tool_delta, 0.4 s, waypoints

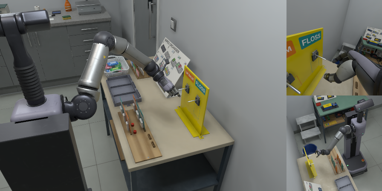R 166 677 998, 59 78 18, 30 0 -95, 25, tips 12 13 104, 13 66 105, 5 37 62, -8 34 55. Base. Camera 1744, -1 57 82, 100 1 0

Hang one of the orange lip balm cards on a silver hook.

R500500500500499500555t501477499i507523500m499546543r500500499 B500500501
